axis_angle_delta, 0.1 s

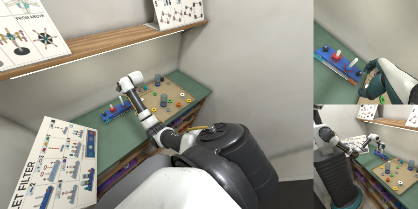R 591 -228 183, 0 0 -100, 100 5 0, 49, tips 15 14 124, 23 79 125, 6 79 125, -10 40 66, -21 39 59. Base. Head -38 50. Camera 53 -50 720, 50 -39 -77, -62 -79 0

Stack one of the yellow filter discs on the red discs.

position: -2.6 -5.3 -0.2; rotation: -0.04 0.05 -1.00 8.0; thumb: 0.0 0.0 0.0; index: 0.0 0.0 0.0; middle: 0.0 0.0 0.0; ring: 0.0 0.0 0.0; little: 0.0 0.0 0.0
base: 0.0 0.0 0.0
